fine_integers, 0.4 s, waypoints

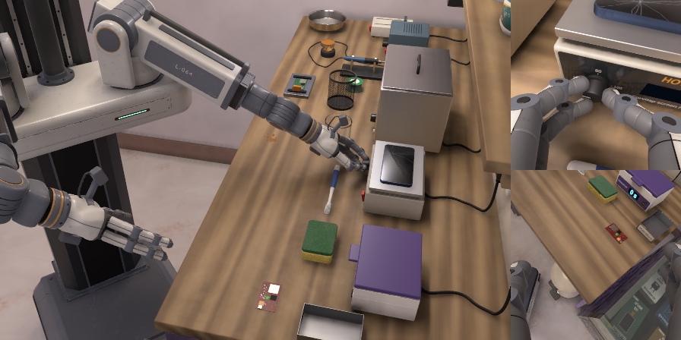R 566 -10 203, 7 77 -64, 96 12 24, 126, tips 0 -75 146, 12 74 147, -12 74 147. L 438 600 31, 46 68 -57, 83 -55 2, 9, tips 0 14 144, 12 -15 146, -12 -10 145. Camera 1246 -174 852, -69 39 -61, 51 86 -1
56578,-1037,20285,-15411,-19457,-9757,12610,0,-7487,14559,1152,7362,14675,-1151,7362,14675,43758,59987,3083,-21613,-11806,-11459,915,0,1396,14387,1152,-1452,14612,-1151,-1005,14491

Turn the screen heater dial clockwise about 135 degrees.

56575,-1029,20280,-15409,-19464,-9762,12610,0,-7487,14559,1151,7360,14675,-1151,7360,14675,43802,60024,2986,-20123,-8304,-9047,0,0,-891,13164,1152,587,13695,-1152,355,13853
